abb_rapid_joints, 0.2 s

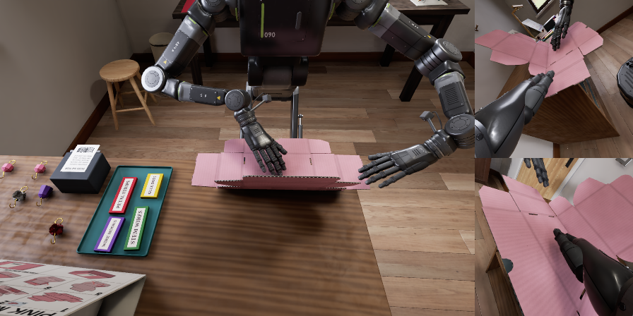R joints 40 42 -73 123 14 -56 47, 386 -45 764, 14 10 -98, 80 58 17, 21, tips 55 104 74, 27 135 106, 4 144 111, -16 137 106, -40 124 84. L joints 41 58 -44 78 113 -68 -79, 469 324 790, 5 -18 -98, -23 95 -19, 30, tips 56 -104 74, 26 -144 97, 4 -153 102, -17 -145 97, -40 -122 87. Torso joints 266. Base. Camera 1007 -70 1454, -67 -8 -74, -7 100 -4
T_ROB_R: MoveAbsJ [39.6,41.7,-72.7,122.5,13.9,-56.3,47.0], vmax, fine, tool0;
T_ROB_R: g_MoveTo 20.6;
T_ROB_R: Set_thumb [55.4,103.9,74.4];
T_ROB_R: Set_index [27.5,134.6,105.9];
T_ROB_R: Set_middle [4.5,144.3,111.2];
T_ROB_R: Set_ring [-15.8,136.9,105.6];
T_ROB_R: Set_little [-39.9,123.8,84.4];
T_ROB_L: MoveAbsJ [40.9,58.3,-43.6,77.7,112.8,-67.7,-78.7], vmax, fine, tool0;
T_ROB_L: g_MoveTo 29.6;
T_ROB_L: Set_thumb [56.0,-103.8,74.2];
T_ROB_L: Set_index [26.4,-143.8,96.8];
T_ROB_L: Set_middle [4.2,-153.1,101.9];
T_ROB_L: Set_ring [-17.4,-144.9,97.4];
T_ROB_L: Set_little [-39.9,-121.7,87.0];
Set_torso [266.3];
Set_base [0.0,0.0,0.0];

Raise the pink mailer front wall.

T_ROB_R: MoveAbsJ [42.1,41.2,-72.4,123.4,18.3,-60.2,46.5], vmax, fine, tool0;
T_ROB_R: g_MoveTo 18.5;
T_ROB_R: Set_thumb [55.5,103.9,74.4];
T_ROB_R: Set_index [26.5,138.2,102.3];
T_ROB_R: Set_middle [3.1,137.0,116.8];
T_ROB_R: Set_ring [-16.9,142.0,100.5];
T_ROB_R: Set_little [-40.0,125.0,83.4];
T_ROB_L: MoveAbsJ [31.4,69.1,-42.3,92.7,117.0,-62.9,-79.7], vmax, fine, tool0;
T_ROB_L: Set_thumb [55.6,-104.0,74.2];
T_ROB_L: Set_index [26.5,-143.9,96.6];
T_ROB_L: Set_middle [4.2,-152.6,102.4];
T_ROB_L: Set_ring [-17.3,-144.8,97.6];
T_ROB_L: Set_little [-39.7,-123.2,84.5];
Set_base [-0.1,-0.3,0.0];
